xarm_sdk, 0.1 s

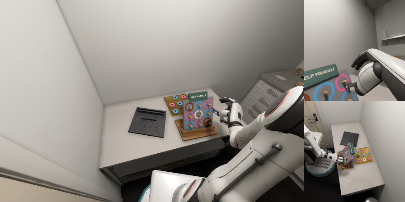R 620 -227 273, 80 29 -53, 58 -62 53, 64, tips 22 24 177, 33 109 178, 9 109 178, -14 57 94, -30 56 85. Base. Head 8 45. Camera 22 166 848, 71 10 -70, 13 -99 0
arm.set_servo_cartesian([619.7, -227.4, 273.4, 135.0, -41.7, 76.3])
arm.set_gripper_position(396)
arm.move_thumb(21.7, 23.9, 176.9)
arm.move_index(33.5, 108.7, 178.1)
arm.move_middle(8.7, 108.8, 178.1)
arm.move_ring(-14.2, 57.1, 93.8)
arm.move_little(-30.0, 55.8, 84.6)
base.move(0.0, 0.0, 0.0)
head.move(7.7, 44.5)

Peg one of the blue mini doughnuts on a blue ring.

arm.set_servo_cartesian([652.0, -219.4, 321.1, 136.7, -40.7, 75.4])
arm.set_gripper_position(395)
arm.move_thumb(21.5, 23.8, 176.9)
arm.move_index(33.5, 108.2, 178.0)
arm.move_ring(-14.6, 56.8, 93.1)
arm.move_little(-30.0, 55.9, 84.3)
base.move(-0.1, 0.0, 0.0)
